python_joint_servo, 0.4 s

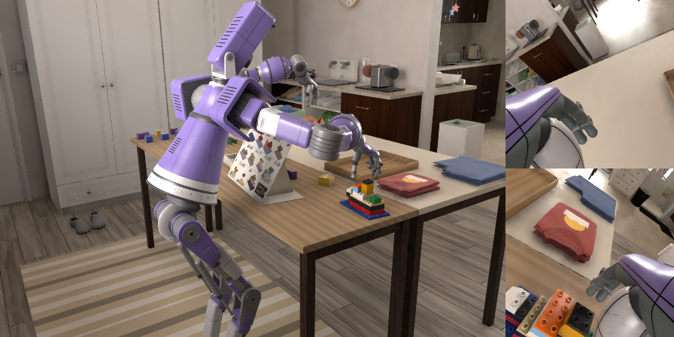R joints 72 74 -58 118 49 -67 55, 483 -312 947, -4 1 -100, 99 -13 -4, 81, tips 15 -2 125, 23 93 126, 6 94 125, -10 40 66. L joints 119 34 -82 57 61 -77 48, 702 289 1114, 0 0 -100, -91 -41 0, 43, tips 15 -17 124, 24 -75 125, 6 -75 125, -10 -40 66. Torso joints 454. Base. Camera -704 -1502 1498, 49 82 -30, 85 -52 -3
right.servo_j([1.265, 1.285, -1.006, 2.067, 0.862, -1.169, 0.964])
right.gripper.move(0.081)
right.move_thumb(0.015, -0.002, 0.125)
right.move_index(0.023, 0.093, 0.126)
right.move_middle(0.006, 0.094, 0.125)
right.move_ring(-0.010, 0.040, 0.066)
left.servo_j([2.077, 0.595, -1.431, 0.995, 1.062, -1.337, 0.835])
left.gripper.move(0.043)
left.move_thumb(0.015, -0.017, 0.124)
left.move_index(0.024, -0.075, 0.125)
left.move_middle(0.006, -0.075, 0.125)
left.move_ring(-0.010, -0.040, 0.066)
torso.move(0.454)
base.move(0.000, 0.000, 0.000)

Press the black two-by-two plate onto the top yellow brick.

right.servo_j([1.248, 1.321, -1.003, 2.111, 0.938, -1.202, 0.968])
right.gripper.move(0.068)
right.move_thumb(0.015, 0.005, 0.125)
right.move_index(0.023, 0.092, 0.125)
right.move_middle(0.007, 0.090, 0.125)
left.move_thumb(0.015, -0.018, 0.124)
left.move_index(0.024, -0.076, 0.125)
left.move_middle(0.006, -0.076, 0.125)
